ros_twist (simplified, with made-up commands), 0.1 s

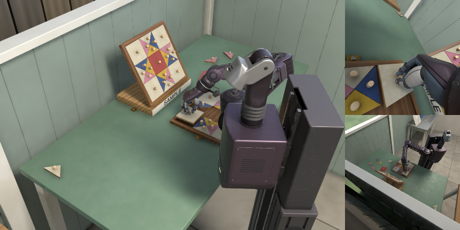R 202 -445 53, -1 0 -100, 99 15 -1, 5, tips 13 30 105, 20 46 106, 6 49 105, -8 35 50, -18 34 45. Base. Camera 254 776 1011, 2 -78 -63, -100 -3 1

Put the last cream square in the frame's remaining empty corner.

twist: {linear: {x: 0.014, y: 0.009, z: -0.005}, angular: {x: -0.07, y: -0.27, z: 0.00}}
gripper: {position: 0.000}
thumb: {thumb_x: 0.000, thumb_y: 0.000, thumb_z: 0.000}
index: {index_x: 0.000, index_y: 0.000, index_z: 0.000}
middle: {middle_x: 0.000, middle_y: 0.000, middle_z: 0.000}
ring: {ring_x: 0.000, ring_y: 0.000, ring_z: 0.000}
little: {little_x: 0.000, little_y: 0.000, little_z: 0.000}
cmd_vel: {linear: {x: 0.000, y: 0.000}, angular: {z: 0.00}}
